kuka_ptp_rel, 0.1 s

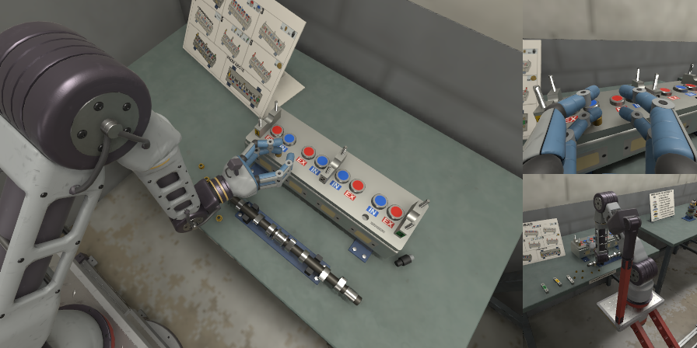R joints -2 45 138 19 -92 91, 839 -64 1034, 96 -30 -2, -30 -96 1, 27, tips 19 -22 147, 18 21 147, -18 22 146, -18 -20 147. Torso joints 470. Base. Camera 558 -249 1639, 32 28 -91, 65 -76 -1

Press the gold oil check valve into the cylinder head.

PTP_REL {A1 0.02, A2 -1.03, A3 0.31, A4 -0.02, A5 0.68, A6 -0.23}
